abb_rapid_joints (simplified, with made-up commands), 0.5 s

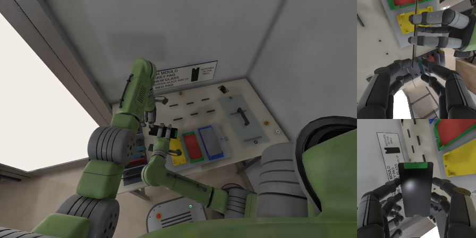R joints -54 -29 37 84 90 93 58, 459 -48 132, 84 -32 -44, -39 22 -89, 63, tips 18 -40 147, 18 39 146, -18 39 146, -18 -39 147. L joints -23 22 60 13 117 152 120, 504 17 188, -32 12 -94, -89 30 34, 19, tips 18 18 146, 18 -17 146, -18 -17 146, -18 18 146. Torso joints 820. Base. Head -15 58. Camera 101 -18 826, 51 -14 -85, -26 -97 0
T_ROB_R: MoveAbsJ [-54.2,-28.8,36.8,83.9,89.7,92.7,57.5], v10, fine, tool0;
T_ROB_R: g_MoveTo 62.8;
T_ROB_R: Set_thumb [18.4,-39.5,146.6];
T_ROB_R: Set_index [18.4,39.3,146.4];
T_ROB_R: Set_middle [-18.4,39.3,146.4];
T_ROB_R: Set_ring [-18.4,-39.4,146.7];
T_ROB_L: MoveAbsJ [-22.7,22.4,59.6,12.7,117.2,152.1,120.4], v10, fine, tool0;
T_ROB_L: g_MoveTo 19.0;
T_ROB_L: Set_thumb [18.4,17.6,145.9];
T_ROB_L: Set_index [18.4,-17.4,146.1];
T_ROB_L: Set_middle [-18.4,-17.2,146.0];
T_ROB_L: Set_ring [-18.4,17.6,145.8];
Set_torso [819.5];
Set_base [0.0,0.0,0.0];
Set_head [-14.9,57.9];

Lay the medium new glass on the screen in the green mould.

T_ROB_R: MoveAbsJ [-30.2,-37.1,41.7,97.3,124.1,96.8,55.8], v200, fine, tool0;
T_ROB_R: g_MoveTo 48.0;
T_ROB_R: Set_thumb [18.4,-36.2,146.3];
T_ROB_R: Set_index [18.4,34.8,145.9];
T_ROB_R: Set_middle [-18.4,35.3,146.7];
T_ROB_R: Set_ring [-18.4,-35.2,146.5];
T_ROB_L: MoveAbsJ [-11.2,-13.0,77.0,37.9,122.2,143.1,126.4], v300, fine, tool0;
T_ROB_L: g_MoveTo 12.2;
T_ROB_L: Set_thumb [18.4,14.8,146.5];
T_ROB_L: Set_index [18.4,-15.3,146.7];
T_ROB_L: Set_middle [-18.4,-15.0,146.6];
T_ROB_L: Set_ring [-18.4,15.1,146.4];
Set_torso [818.5];
Set_base [0.1,-0.1,0.0];
